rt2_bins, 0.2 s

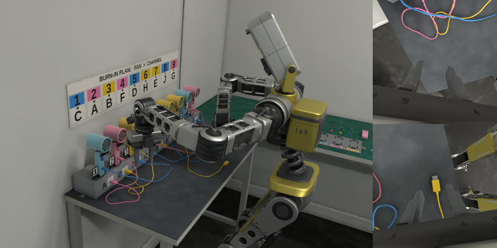R 256 -4 62, -1 -39 -92, -100 1 0, 42. L 396 450 182, 1 0 -100, -53 -85 -1, 42. Base. Camera -254 1376 808, 43 -82 -39, -87 -49 6

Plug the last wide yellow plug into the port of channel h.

0 127 126 117 117 128 121 193 128 128 128 128 128 128 157 128 128 128
